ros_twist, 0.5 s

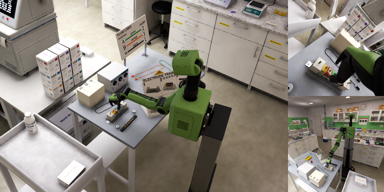R 623 -308 979, -2 -10 -99, 97 -24 0, 28, tips 15 17 124, 15 76 125, 6 43 74, -10 41 66. Base. Camera -136 1118 2586, 26 -68 -68, -92 -38 3

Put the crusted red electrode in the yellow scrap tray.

twist: {linear: {x: 0.002, y: -0.003, z: -0.072}, angular: {x: 0.01, y: -0.01, z: 0.00}}
gripper: {position: 0.028}
thumb: {thumb_x: 0.000, thumb_y: 0.000, thumb_z: 0.000}
index: {index_x: 0.000, index_y: 0.000, index_z: 0.000}
middle: {middle_x: 0.000, middle_y: 0.000, middle_z: 0.000}
ring: {ring_x: 0.000, ring_y: 0.000, ring_z: 0.000}
cmd_vel: {linear: {x: 0.000, y: 0.000}, angular: {z: 0.000}}
